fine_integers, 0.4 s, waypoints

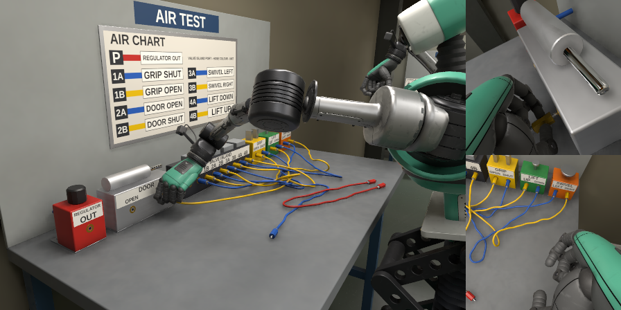R 309 -423 283, -18 40 -90, 93 -21 -29, 20, tips 16 22 106, 17 72 108, 6 43 74, -10 40 66, -22 40 59. L 662 307 31, 31 1 -95, -5 -100 -3, 1, tips 20 -35 106, 19 -56 107, 6 -45 62, -10 -43 56, -22 -42 51. Base. Camera 35 917 404, 54 -80 -27, -83 -56 0
30880,-42328,28272,-21478,-16189,-1348,2046,1628,2200,10592,1664,7163,10777,602,4331,7423,-978,3997,6582,-2158,3951,5910,66194,30712,3087,-30850,817,-4824,92,1989,-3463,10587,1860,-5649,10724,644,-4460,6239,-993,-4327,5587,-2197,-4200,5051,0,0,0

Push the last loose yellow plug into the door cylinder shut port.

30892,-42300,28280,-21492,-16169,-1358,2059,1622,2150,10610,1636,7155,10777,627,4357,7384,-983,3996,6592,-2137,3949,5883,66490,30876,3099,-30847,845,-4828,50,2066,-5724,9120,2366,-3525,9217,644,-4462,6231,-1016,-4270,5568,-2160,-4202,5042,-7,-2,-2
